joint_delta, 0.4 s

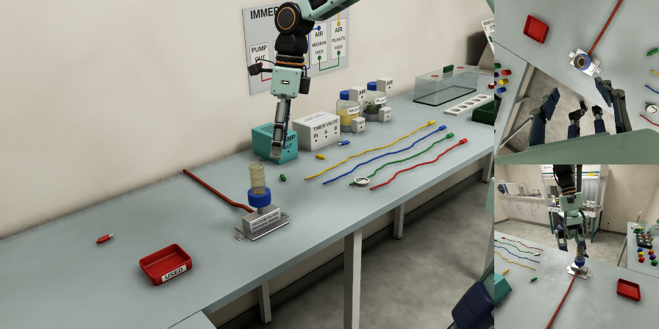R joints 27 26 -1 91 15 59 152, 535 -206 234, 19 14 -97, -12 -98 -16, 84. Torso joints 396. Base. Camera 528 673 607, 9 -90 -43, -99 -5 -10

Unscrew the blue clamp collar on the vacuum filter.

R400644438311407596705500 B500500500
